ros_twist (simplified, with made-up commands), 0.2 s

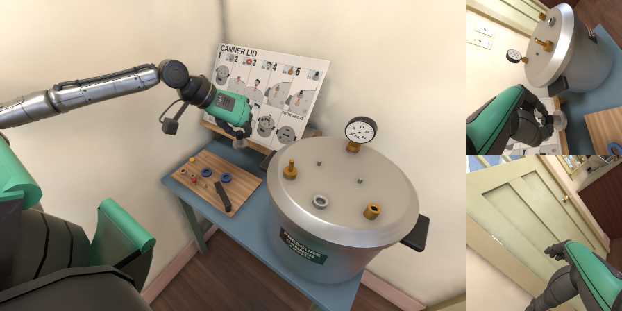R 365 -452 282, 96 22 -16, 23 -97 6, 96, tips 15 -12 123, 21 106 124, 4 106 125, -13 107 122, -28 104 102. L 459 324 274, 40 15 -90, -34 94 0, 7, tips 15 -31 124, 15 -61 125, 7 -44 63, -10 -41 57, -21 -41 51. Base. Head 38 38. Camera 120 53 606, 55 48 -68, 61 -79 -7

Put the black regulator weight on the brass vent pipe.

right_twist: {linear: {x: 0.000, y: 0.000, z: 0.000}, angular: {x: 0.00, y: 0.00, z: 0.00}}
right_gripper: {position: 0.096}
right_thumb: {thumb_x: 0.000, thumb_y: 0.000, thumb_z: 0.000}
right_index: {index_x: 0.000, index_y: 0.000, index_z: 0.000}
right_middle: {middle_x: 0.000, middle_y: 0.000, middle_z: 0.000}
right_ring: {ring_x: 0.000, ring_y: 0.000, ring_z: 0.000}
right_little: {little_x: 0.000, little_y: 0.000, little_z: 0.000}
left_twist: {linear: {x: -0.058, y: -0.151, z: 0.170}, angular: {x: 0.01, y: 0.03, z: -0.58}}
left_gripper: {position: 0.000}
left_thumb: {thumb_x: 0.000, thumb_y: 0.000, thumb_z: 0.000}
left_index: {index_x: 0.000, index_y: 0.000, index_z: 0.000}
left_middle: {middle_x: 0.000, middle_y: -0.005, middle_z: -0.002}
left_ring: {ring_x: 0.000, ring_y: 0.000, ring_z: 0.000}
left_little: {little_x: 0.000, little_y: 0.000, little_z: 0.000}
cmd_vel: {linear: {x: 0.000, y: 0.000}, angular: {z: 0.00}}
head: {pan: 0.00, tilt: 0.00}
